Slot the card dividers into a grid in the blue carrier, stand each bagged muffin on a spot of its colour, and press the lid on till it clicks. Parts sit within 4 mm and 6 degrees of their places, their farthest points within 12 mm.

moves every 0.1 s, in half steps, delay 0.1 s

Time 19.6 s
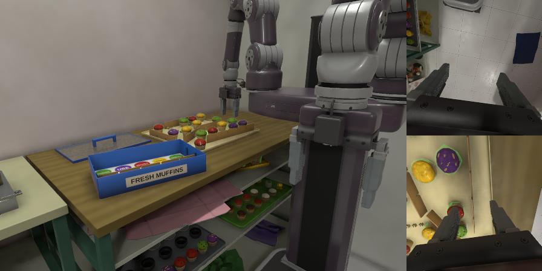C515 R530561540499600499574500433060e539441513 L545551335500600501572500430094e579442367

R516498519
hold
hold
hold
R502498501
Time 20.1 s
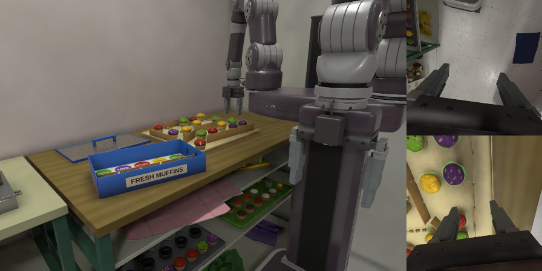C515 R534561545500600500575500434060e541442516 L545551335500600501572500430094e579442367

R502502501500502500460
R500516500500506500500
R501534498500512500500
R501554498500516500500
R502564497502518501500
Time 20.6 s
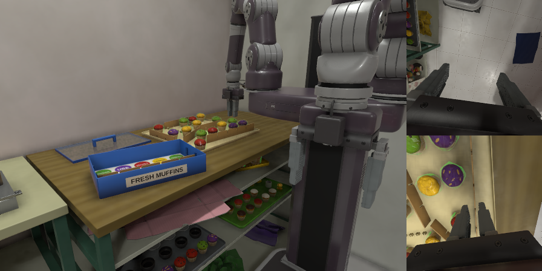C515 R534565545500600500572500431020e540444518 L545551335500600501572500430094e579442367

R501562498502514501500
R503554499500510500500
R503542499
R502532497
R501524498
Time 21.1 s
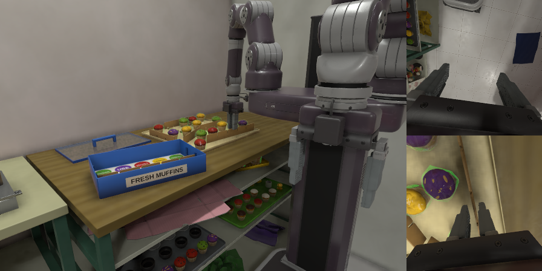C515 R534580545500600499564499423020e538456527 L545551336500600501572500430094e579442367

R501520498
R501512498
hold
hold
hold
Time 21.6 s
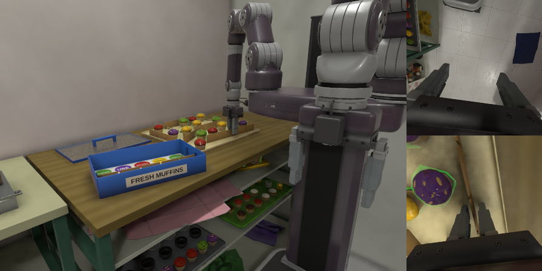C515 R534585545500600500564500423020e538460529 L545551335500600500572500430094e579442367

hold
hold
hold
hold
R501498498500500500480
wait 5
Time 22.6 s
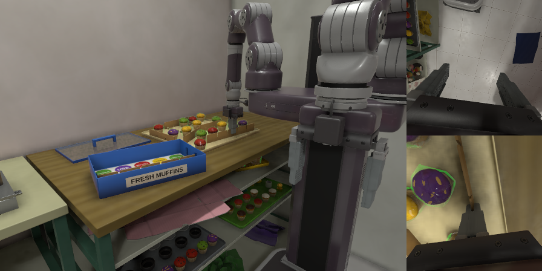C515 R534585545500600499564500423002e538460529 L545551335500600500572500430094e579442367

R501478498
R500454500
R502432501
R498422496
R482422480500500500500
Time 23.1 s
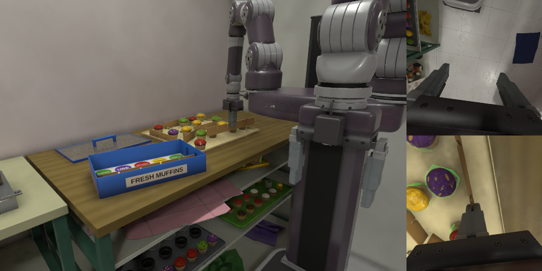C515 R534574545500600500564500423002e539453525 L545551336500600500572500430094e579442367

R461434457
R435460430
R416486411
R410498403
R410500403
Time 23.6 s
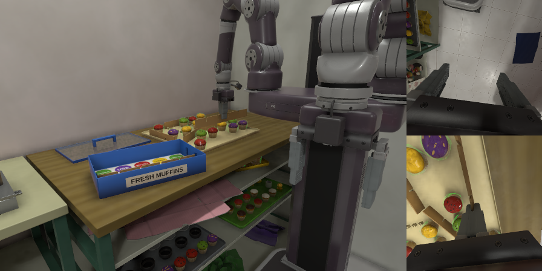C515 R519563529501600501564500423002e531441510 L545551335500600500572500430094e579442367

R410500403498498503500
R410500403
R408498402
R408498402
R409498400
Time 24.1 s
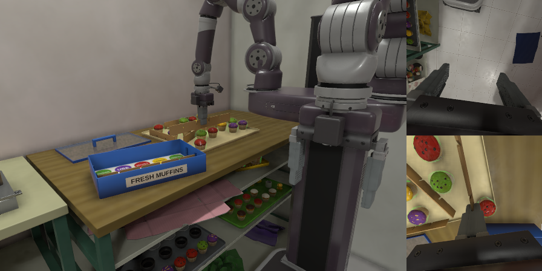C515 R495563504500600501565501424002e515440494 L545551335500600500572500430094e579442368

R409500400
R410500403
R408500402
R409498400
R411500401
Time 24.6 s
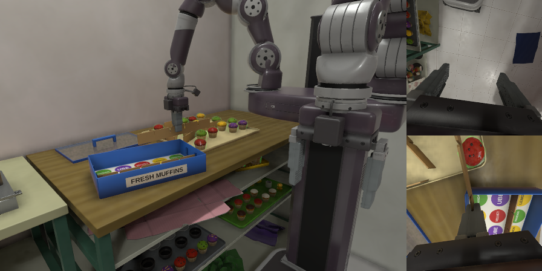C515 R470563479500600501565501424002e502444477 L545551335500600500572500430094e579442368

R414500407
R424502416499498502500
R436504428
R447508442
R462512458
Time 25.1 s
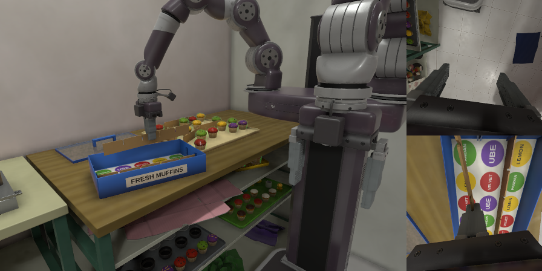C515 R450564457500600501565501424002e493451463 L545551335500600500572500430094e579441368

R474512470
R488508486
R496502495
hold
hold
hold
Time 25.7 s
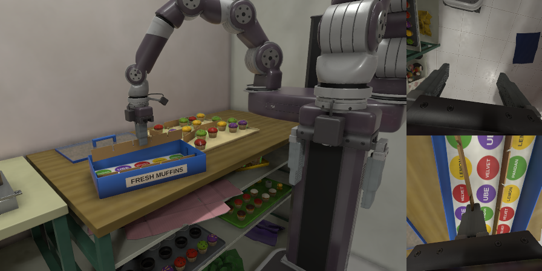C515 R445567452499600500565501424002e489456460 L545551335500600501572500430094e579441368

hold
R502496501
R503496502
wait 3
R503506502
R503512502
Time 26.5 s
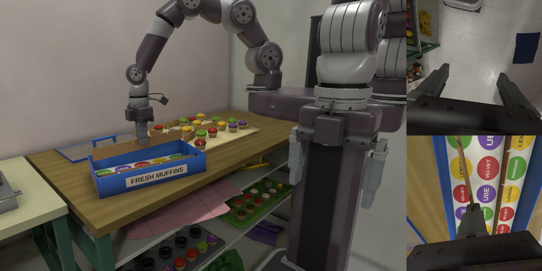C515 R445566452499600500565501424002e489456460 L545551335500600501572500430094e579441368

R503516502
R504514500499504502500
R504512500499512502500
R503508499500520500500
R502508501500524500500
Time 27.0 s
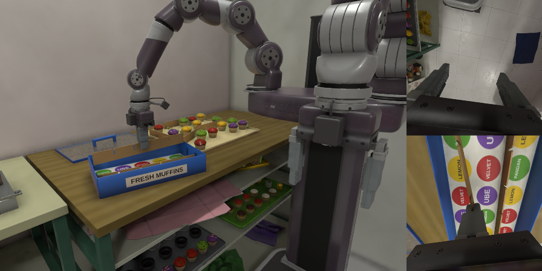C515 R445570452499600500562501422002e488459460 L545551335500600501572500430094e579441368

R502506501500524500500
hold
R503498499500504500500
R503498499
hold
hold
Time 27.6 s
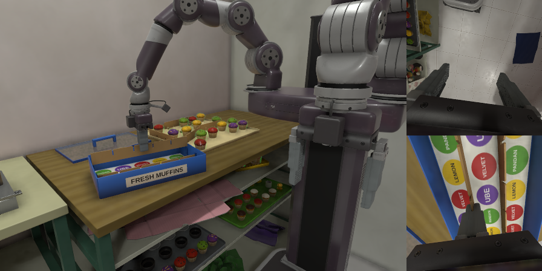C515 R445572452499600500550501413002e487460460 L545551335500600501572500430094e579441368

R502506501
R502514501
R504520500
R503520499
R502526501499500502500
R503532502
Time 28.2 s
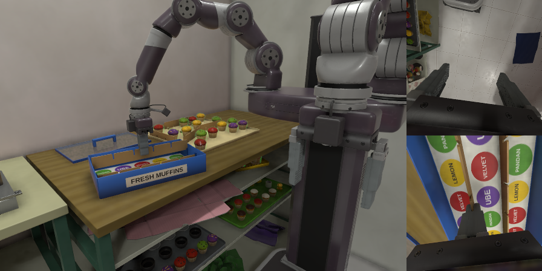C515 R445576452500600500550500413002e485463459 L545551335500600501572500430094e579441368

R502530501
R503526499
R503520499
R503512502
R503504502
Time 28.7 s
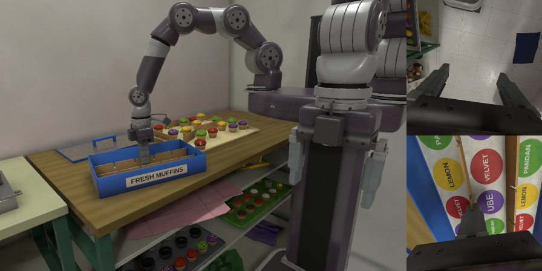C515 R445584452499600500550500413002e483469459 L545551335500600501572500430094e579441368

hold
hold
R503500499500500500540
R503500499500500500540
R502500501500500500540
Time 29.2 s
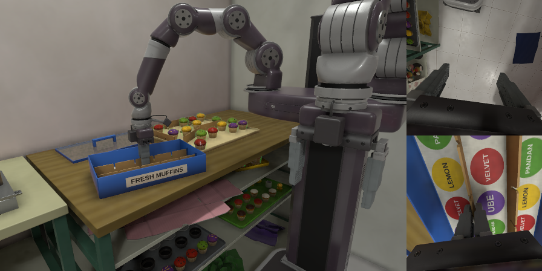C515 R445585452499600500550500413025e483469459 L545551335500600501572500430094e579441368

R502498501500500500520
hold
hold
R503494499
R503478499
R503458502
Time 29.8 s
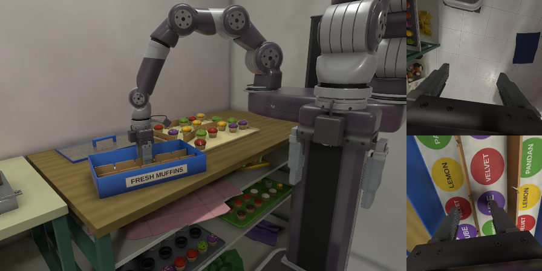C515 R445585452499600500550500413060e483469459 L545551335500600501572500430094e579441368

R502438508500504500500
R504430521500510500500
R507438554500526500500
R510450588500544500500
R513468613501556498500
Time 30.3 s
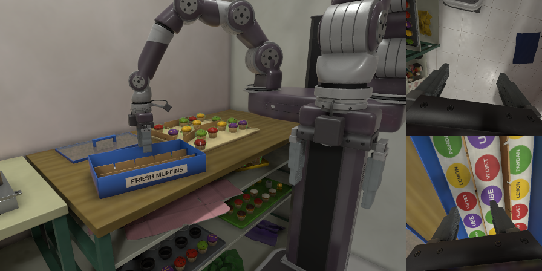C515 R446571458499600500542500409060e488458463 L545551335500600501572500430094e579441368

R514480623501562498500
R514484626501564498500
R515484629501564498500
R516486627501564498500
R514486626502564501500
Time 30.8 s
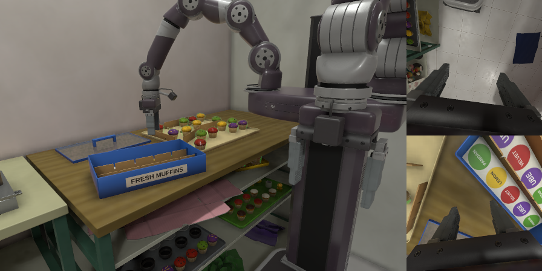C515 R449565489500600499488499401060e491453482 L545551335500600501572500430094e579442367

R514486619503560499500
R513486609503554499500
R513490590503546499500
R511492575502538501500
R507492558500528500500
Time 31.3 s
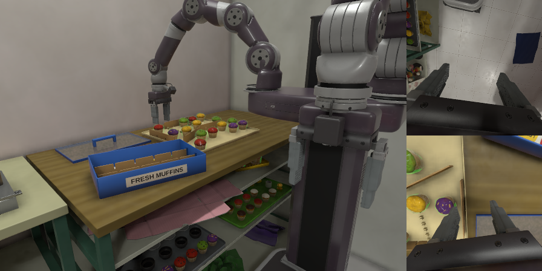C515 R452562518500600500441500419060e495454498 L545551335500600501572500430094e579442367

R506494541500520500500
R504496521
hold
hold
R503498499
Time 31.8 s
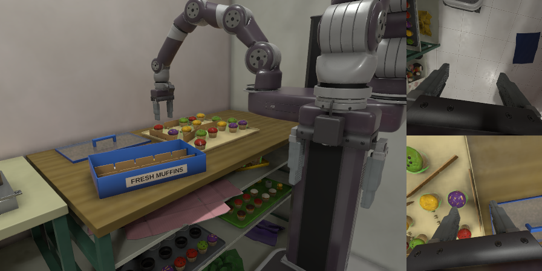C515 R453561527500600500429500429060e496455503 L545551335500600501572500430094e579442367

hold
R500508504500500500460
R494522510
R485540517
R479554522
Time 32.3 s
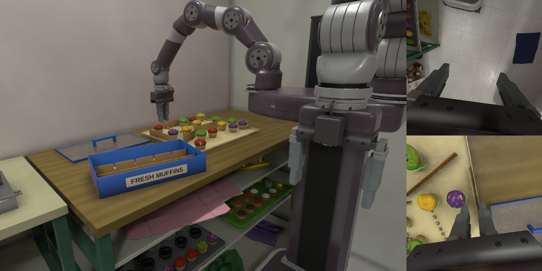C515 R452564528500600500429500429020e495458503 L545551335500600501572500430094e579442367

R482562522
R488560516502502501500
R495550509
R500538504
R502528501
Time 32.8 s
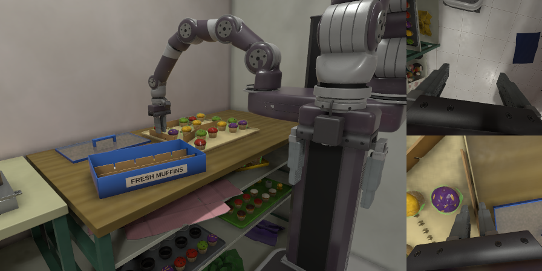C515 R448579533501600500429500430020e489471508 L545551335500600501572500430094e579442367

R503524499
R503518499
hold
hold
hold
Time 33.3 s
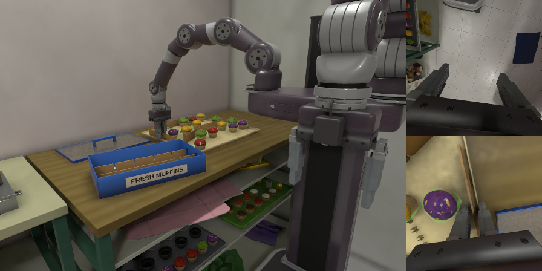C515 R448584533500600500429500430020e488476509 L545551335500600501572500430094e579442367

R503498499500500500480
hold
hold
hold
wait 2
R502476501
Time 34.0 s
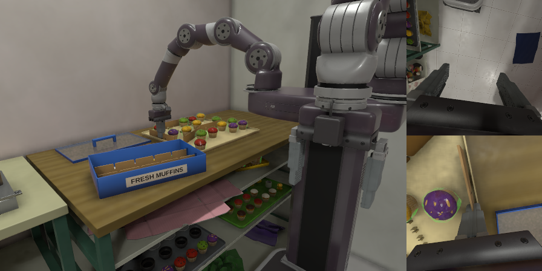C515 R448584533500600500429500430002e488476509 L545551335500600501572500430094e579442367

R502454501
R503430499
R503420495
R495420469
R488436439
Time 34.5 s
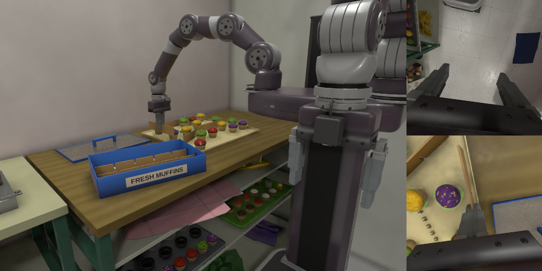C515 R448572532500600501429500430002e491466507 L545551335500600501572500430094e579442367

R482462402
R478486379
R476498371
R475498368
R475498368
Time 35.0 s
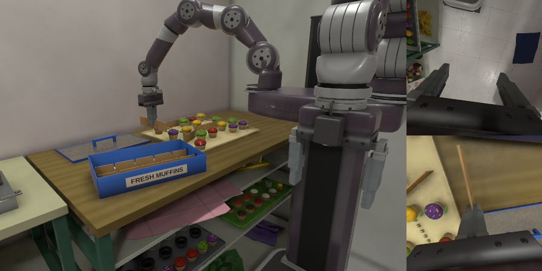C515 R442563507500600501429501430002e489458491 L545551335500600501572500430094e579442367

R476498366
R476498366
R476500366
R475500365
R474498367
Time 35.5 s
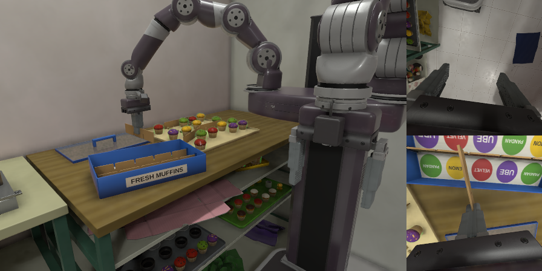C515 R435563472500600501429501430002e485459472 L545551335500600500572500430094e579441368

R477498373499498502500
R479500384
R483504401
R487508422
R490512443
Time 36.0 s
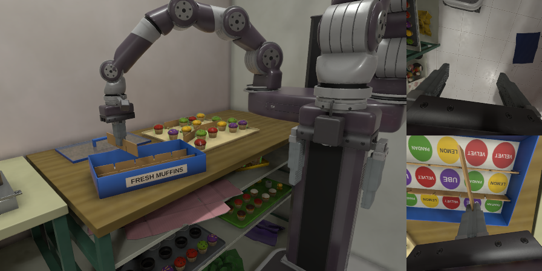C515 R429564441500600501429501429002e483465454 L545551335500600501572500430094e579441368

R493512461
R498508480
R500502493
hold
hold
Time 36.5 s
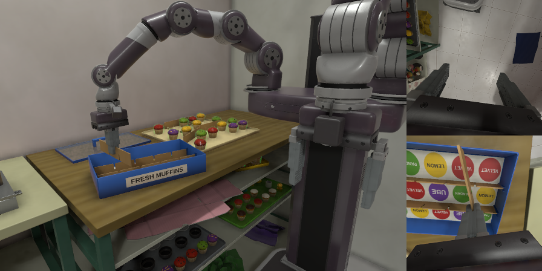C515 R427566432500600501429500429002e482470449 L545551335500600501572500430094e579441368

R503504502
R503512502
R503516499500502500500
R503514499499506502500
R502510501499516502500
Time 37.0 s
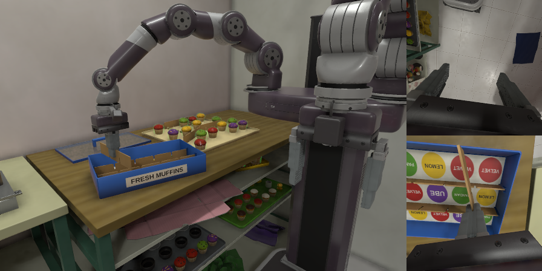C515 R427569432500600500428500430002e481472449 L545551335500600501572500430094e579441368

R502508501500528500500
R504508500500534500500
R503506499500530500500
R502502501500518500500
hold
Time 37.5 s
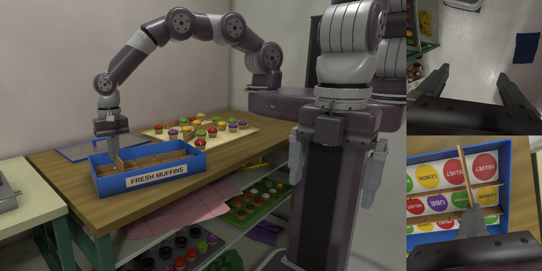C515 R427572432500600500414500449002e480474449 L545551335500600501572500430094e579441368

hold
hold
R503506499
R503516499
R504522500
R503520502
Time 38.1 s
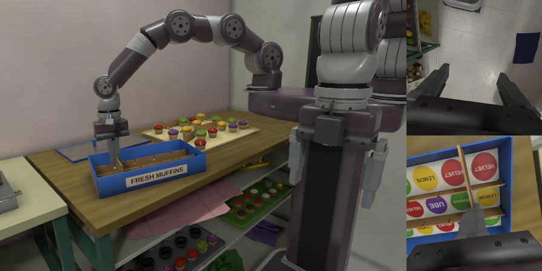C515 R427575432500600500413500450002e480475449 L545551335500600501572500430094e579441368

R502524501
R502530501
R503532499
R502530501
R503526499
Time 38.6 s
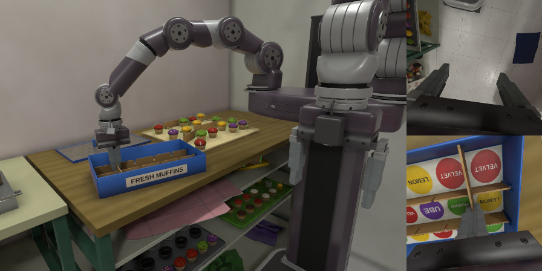C515 R427581432499600501413500450003e479480448 L545551335500600501572500430094e579441368

R502528501498500499500
R502516501
hold
hold
hold
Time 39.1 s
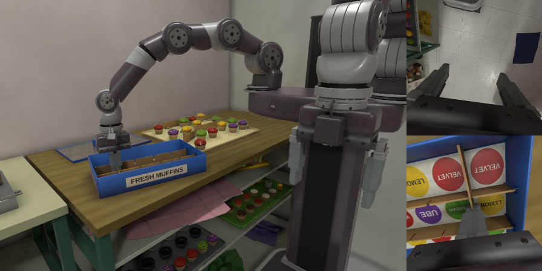C515 R427584432500600500413500450002e478483448 L545551335500600501572500430094e579441368

R502498501500500500500
hold
hold
hold
R502498501500500500540
R503498499500500500540
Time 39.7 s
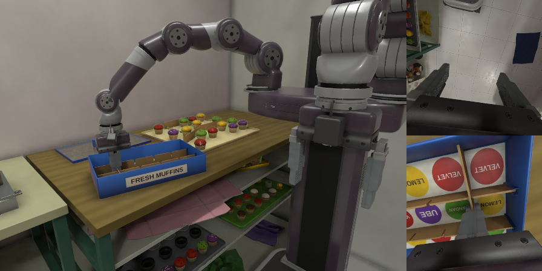C515 R427584432500600500413500450002e478483448 L545551335500600501572500430094e579441368

R503498499500500500540
R503498499500500500518
hold
hold
R502496501
R502482501501500503500
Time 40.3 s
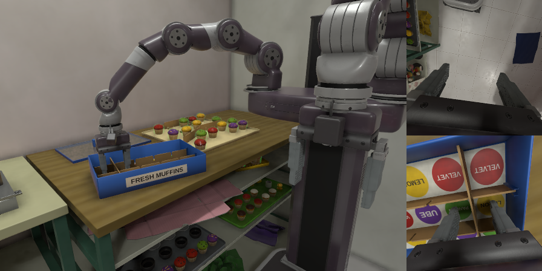C515 R427584432500600500413500450060e478483448 L545551335500600501572500430094e579441368

R502462501
R504436500
R507420504500502500500
R522430537500510500500
R545456579501522498500
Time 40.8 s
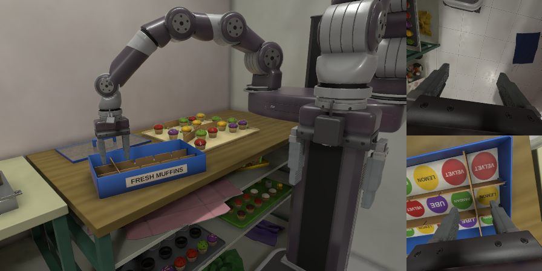C515 R427571433499600500413499451060e481474449 L545551335500600501572500430094e579441368

R563476609501528498500
R570484620501532498500
R571488621501534498500
R571488621501534498500
R572488624501532498500
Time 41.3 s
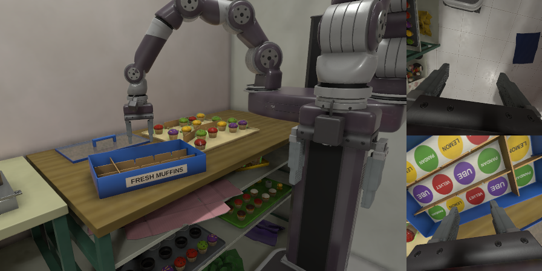C515 R444566461499600500403499476060e488457464 L545551335500600501572500430094e579441368

R572488624501532498500
R571488621501532498500
R571488621501532498500
R570488620501532498500
R570490620501532498500
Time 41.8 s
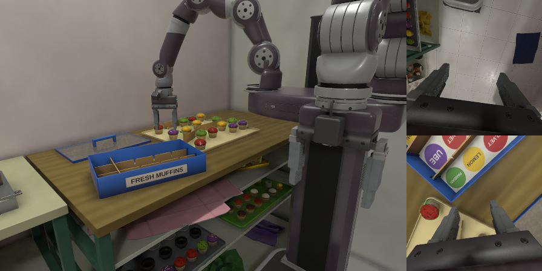C515 R462563493499600499400499505060e498448483 L545551335500600501572500430094e579442367

R567490616503532499500
R566490611503530499500
R558490594501524498500
R546492578501520498500
R535494561503516499500
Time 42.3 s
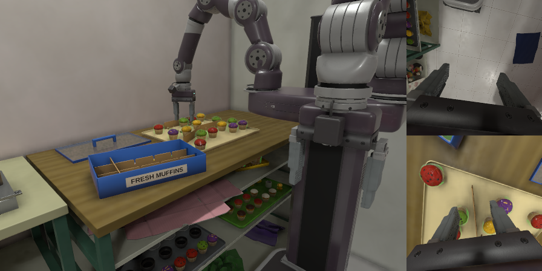C515 R478561521499600499405500530060e508445499 L545551335500600501572500430094e579442367

R526494546503512499500
R515496525501508498500
hold
R503498502
hold
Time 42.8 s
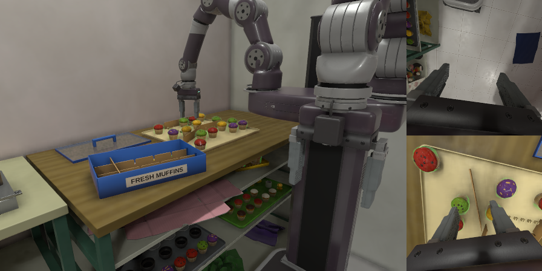C515 R482560529500600499407500538060e511446505 L545551335500600501572500430094e579442367

R503500499502500501460
R506512506502500501460
R508528514500500500460
R510546525500500500485
R513558529
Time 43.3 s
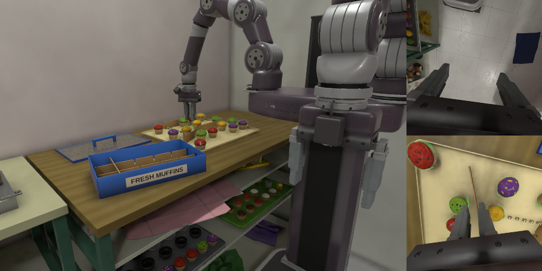C515 R483565531500600500407500537013e510448506 L545551335500600501572500430094e579442367

R512562526
R508560517
R506548509
R503534502
R503528499
